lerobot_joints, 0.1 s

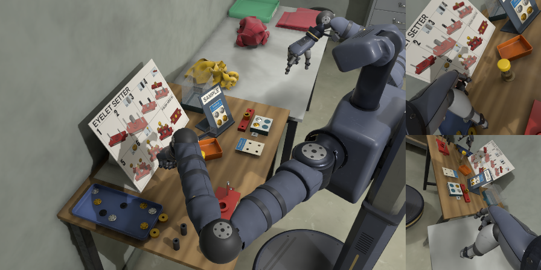R joints 43 83 -29 104 114 -79 -45, 441 -375 153, 0 0 -100, 43 90 0, 57, tips 15 -3 125, 15 96 125, 6 43 74, -10 40 66, -22 39 59. L joints 87 87 -83 123 81 -66 24, 442 352 106, -12 2 -99, -96 25 12, 70, tips 15 13 123, 15 -102 125, 6 -43 74, -10 -40 66, -21 -39 60. Torso joints 611. Base. Camera -163 919 1004, 49 -56 -67, -75 -66 0
{"right_j1.pos": 43.4, "right_j2.pos": 82.5, "right_j3.pos": -29.0, "right_j4.pos": 104.1, "right_j5.pos": 114.3, "right_j6.pos": -78.9, "right_j7.pos": -44.9, "right_grip.pos": 60, "right_thumb_x.pos": 15.3, "right_thumb_y.pos": -2.8, "right_thumb_z.pos": 124.8, "right_index_x.pos": 15.4, "right_index_y.pos": 96.1, "right_index_z.pos": 125.3, "right_middle_x.pos": 6.2, "right_middle_y.pos": 43.2, "right_middle_z.pos": 74.0, "right_ring_x.pos": -9.7, "right_ring_y.pos": 40.0, "right_ring_z.pos": 65.7, "right_little_x.pos": -21.5, "right_little_y.pos": 39.1, "right_little_z.pos": 59.3, "left_j1.pos": 87.3, "left_j2.pos": 87.2, "left_j3.pos": -83.1, "left_j4.pos": 123.2, "left_j5.pos": 80.8, "left_j6.pos": -65.5, "left_j7.pos": 23.9, "left_grip.pos": 73, "left_thumb_x.pos": 15.1, "left_thumb_y.pos": 12.6, "left_thumb_z.pos": 122.9, "left_index_x.pos": 15.0, "left_index_y.pos": -102.4, "left_index_z.pos": 124.7, "left_middle_x.pos": 6.2, "left_middle_y.pos": -43.4, "left_middle_z.pos": 73.9, "left_ring_x.pos": -9.6, "left_ring_y.pos": -39.9, "left_ring_z.pos": 66.1, "left_little_x.pos": -21.1, "left_little_y.pos": -39.4, "left_little_z.pos": 59.5, "t1.pos": 610.7, "forward.pos": 0.0, "left.pos": 0.0, "turn_left.pos": 0.0}

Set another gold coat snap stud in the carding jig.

{"right_j1.pos": 43.5, "right_j2.pos": 82.5, "right_j3.pos": -29.0, "right_j4.pos": 104.1, "right_j5.pos": 114.2, "right_j6.pos": -79.0, "right_j7.pos": -44.9, "right_grip.pos": 60, "right_thumb_x.pos": 15.4, "right_thumb_y.pos": -3.0, "right_thumb_z.pos": 124.7, "right_index_x.pos": 15.6, "right_index_y.pos": 96.4, "right_index_z.pos": 125.8, "right_middle_x.pos": 6.2, "right_middle_y.pos": 43.2, "right_middle_z.pos": 74.1, "right_ring_x.pos": -9.8, "right_ring_y.pos": 40.0, "right_ring_z.pos": 65.7, "right_little_x.pos": -20.8, "right_little_y.pos": 39.2, "right_little_z.pos": 58.7, "left_j1.pos": 84.8, "left_j2.pos": 92.4, "left_j3.pos": -83.7, "left_j4.pos": 118.6, "left_j5.pos": 83.8, "left_j6.pos": -62.2, "left_j7.pos": 14.5, "left_grip.pos": 74, "left_thumb_x.pos": 15.1, "left_thumb_y.pos": 12.6, "left_thumb_z.pos": 123.0, "left_index_x.pos": 14.9, "left_index_y.pos": -105.9, "left_index_z.pos": 123.3, "left_middle_x.pos": 6.3, "left_middle_y.pos": -43.4, "left_middle_z.pos": 74.0, "left_ring_x.pos": -9.6, "left_ring_y.pos": -39.9, "left_ring_z.pos": 66.2, "left_little_x.pos": -20.9, "left_little_y.pos": -39.4, "left_little_z.pos": 59.5, "t1.pos": 610.7, "forward.pos": 0.0, "left.pos": 0.0, "turn_left.pos": 0.0}
